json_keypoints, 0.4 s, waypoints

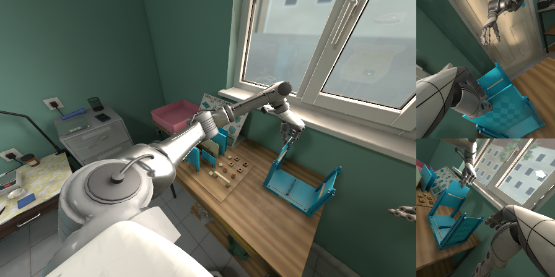R 561 -266 262, 34 25 -91, 74 52 42, 104, tips 9 -10 133, 25 112 135, 6 113 135, -11 113 131. L 726 103 278, -1 -12 -99, 2 99 -12, 0, tips 18 -45 134, 18 -58 136, 7 -48 67, -11 -46 61. Base. Head 42 39. Camera 120 56 701, 58 51 -64, 66 -75 0
{"right": {"points": [519.9, -295.1, 370.3, 515.2, -297.8, 235.4, 607.1, -233.5, 287.7], "thumb": [8.7, -10.1, 133.0], "index": [24.9, 112.4, 134.9], "middle": [6.5, 112.8, 135.3], "ring": [-11.4, 113.2, 131.3]}, "left": {"points": [726.6, 117.3, 397.3, 725.9, 112.9, 277.0, 725.4, 93.1, 279.4], "thumb": [17.5, -44.5, 134.1], "index": [18.0, -57.5, 135.8], "middle": [6.6, -48.4, 67.5], "ring": [-10.6, -46.4, 60.6]}, "base": [0.0, 0.0, 0.000], "head": [0.727, 0.687]}

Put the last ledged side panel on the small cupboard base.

{"right": {"points": [519.9, -295.2, 370.3, 515.3, -298.0, 235.4, 607.2, -233.7, 287.6], "thumb": [8.8, -9.9, 133.1], "index": [24.9, 112.2, 134.9], "middle": [6.5, 112.7, 135.4], "ring": [-11.4, 113.0, 131.4]}, "left": {"points": [725.4, 117.2, 325.4, 725.1, 113.3, 205.1, 724.6, 93.4, 207.4], "thumb": [20.5, -66.5, 124.1], "index": [21.9, -34.8, 125.5], "middle": [6.6, -48.2, 67.7], "ring": [-10.6, -45.8, 60.7]}}
